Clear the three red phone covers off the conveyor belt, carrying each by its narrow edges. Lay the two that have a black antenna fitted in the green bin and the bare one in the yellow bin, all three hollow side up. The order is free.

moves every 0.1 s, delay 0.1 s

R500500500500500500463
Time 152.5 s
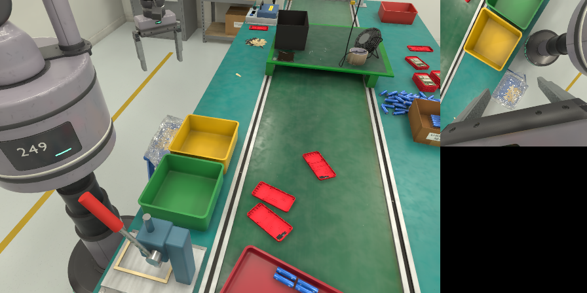C543 R452608463500600500414500450110e423471435

R503500497
R509500494
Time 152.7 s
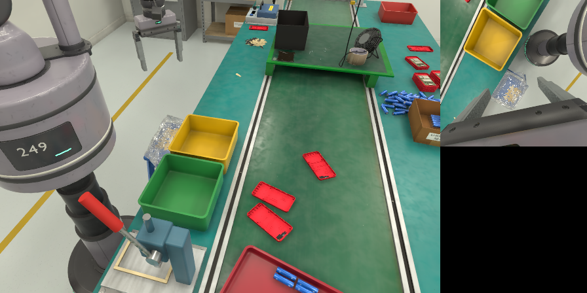C543 R453608462500600500414500450110e423471434

R518499487500499500500
R528497478500498500500
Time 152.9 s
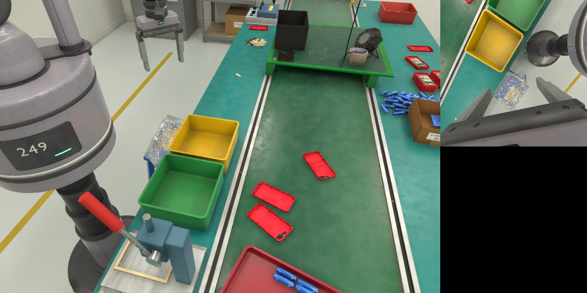C543 R456608460500600500414500449083e426472433

R534495472500498500500
R536493468500498499500
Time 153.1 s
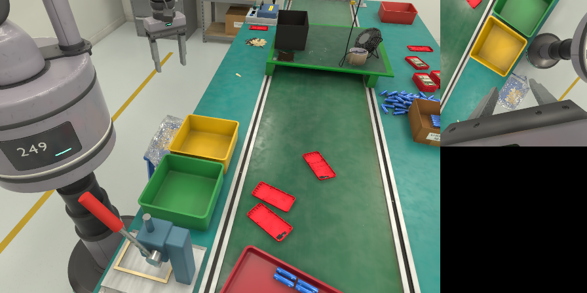C543 R464607454499600501415500448073e429472428

R536491465499498499500
R535489464499497499500
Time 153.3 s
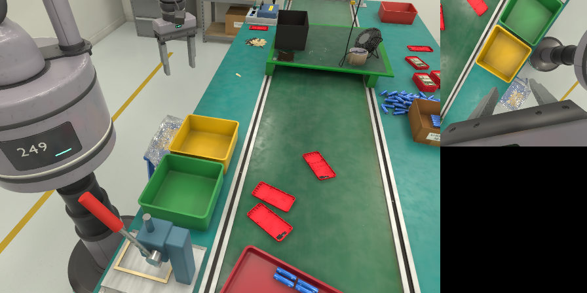C543 R472605446499600501416500446073e432472423

R534489464499497499500
R532489462499497500500
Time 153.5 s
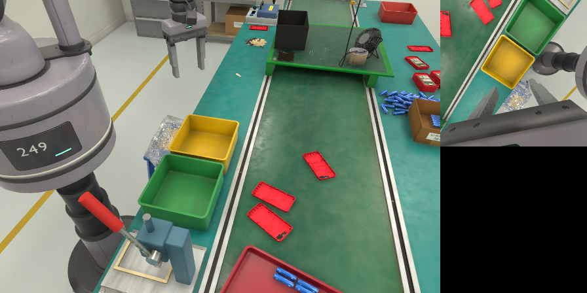C543 R481602436499600501417500444073e435471418

R531489461499497500500
R531489461499497499500
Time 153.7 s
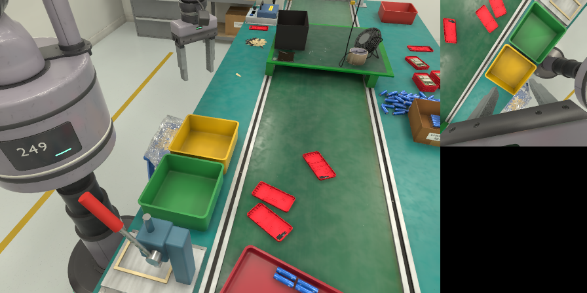C543 R488599427499600501419500442073e437472413

R531489461499497499500
R530489460499497499500
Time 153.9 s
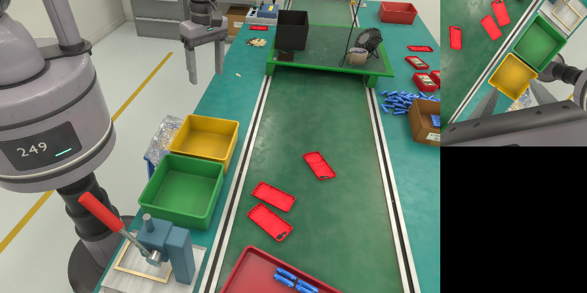C543 R493598421499600501420500440073e439472408

R530490460498497499500
R530491460498497500500
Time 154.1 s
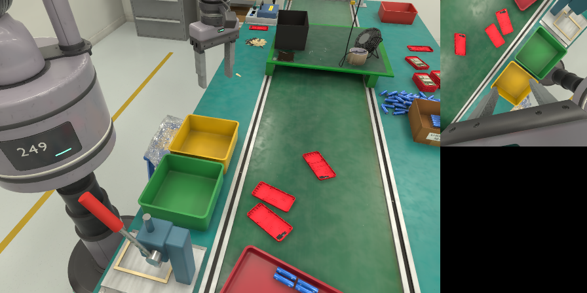C543 R499595412500600501421500438073e441473403

R530492459499497500500
R530493459499497499500
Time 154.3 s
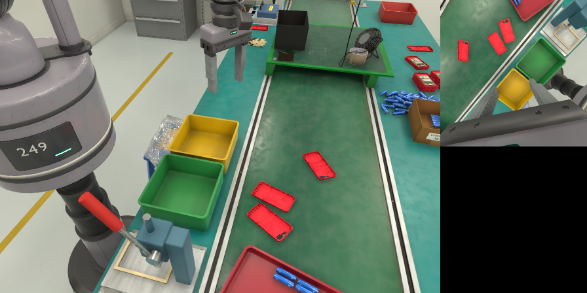C543 R506593403499600501423500437073e444476399

R530494458499497499500
R529495459499497499500
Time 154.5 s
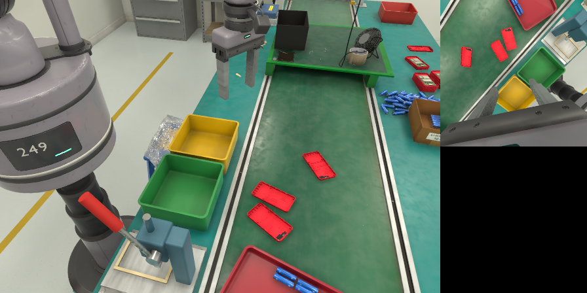C543 R512592393499600501424500435073e447479394

R529496459499497499500
R530497459499497499500
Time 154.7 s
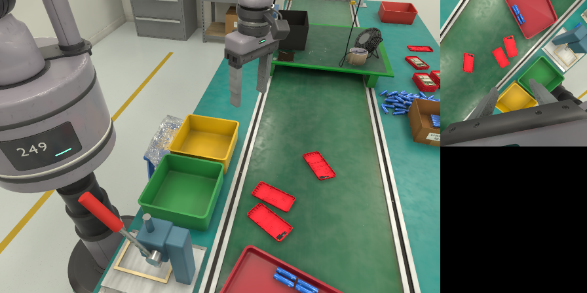C543 R519591384500600500426500433073e450483390

R528498461
R526499465499499499500
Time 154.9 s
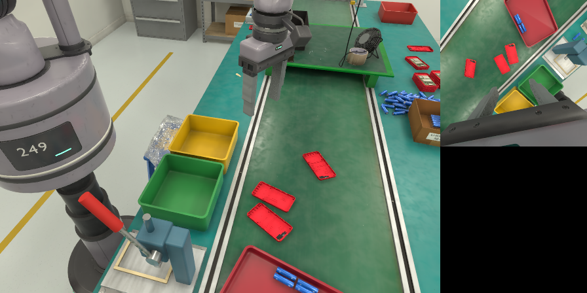C543 R525590375499600500427500432073e453489385

R520500473499498499500
R513500482
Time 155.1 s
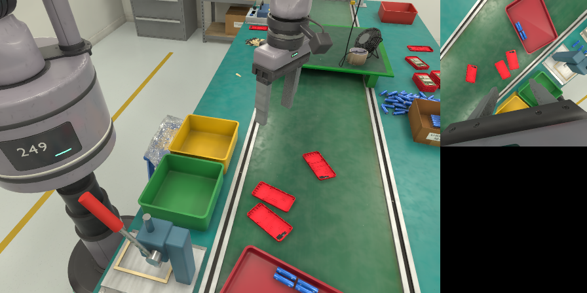C543 R529590369500600500428500431073e456494382

R507500491
R503500497
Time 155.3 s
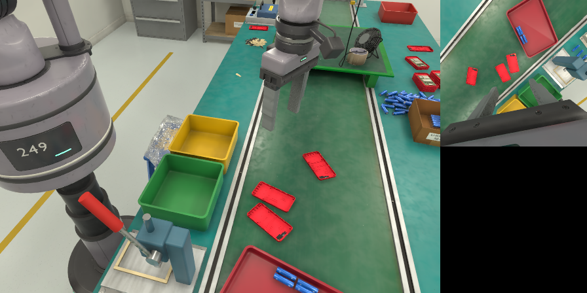C543 R531590367500600500428500431073e457496381

R501500499500500500500
R500500500
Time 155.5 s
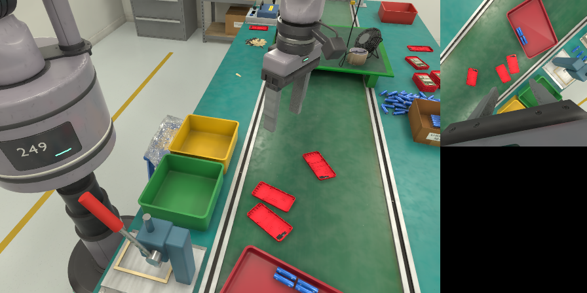C543 R531590367500600500428500431073e457496381

hold
hold
